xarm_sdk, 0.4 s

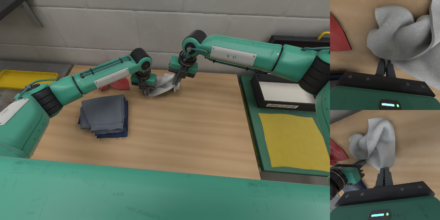R 619 2 909, 0 27 -96, 0 -96 -27, 2. L 620 147 816, 0 1 -100, -9 -100 -1, 6. Base. Head 5 57. Camera 125 7 1439, 54 5 -84, 9 -100 0
right.set_servo_cartesian([618.9, 1.8, 908.9, -164.2, 0.0, 0.1])
right.set_gripper_position(19)
left.set_servo_cartesian([620.3, 146.9, 815.5, -179.7, 0.0, -5.0])
left.set_gripper_position(49)
base.move(0.0, 0.0, 0.0)
head.move(5.0, 57.0)

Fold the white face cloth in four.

right.set_servo_cartesian([619.2, 1.7, 908.8, -164.2, 0.0, 0.1])
right.set_gripper_position(0)
left.set_servo_cartesian([619.3, 143.0, 812.5, -179.9, 0.1, -5.0])
left.set_gripper_position(46)
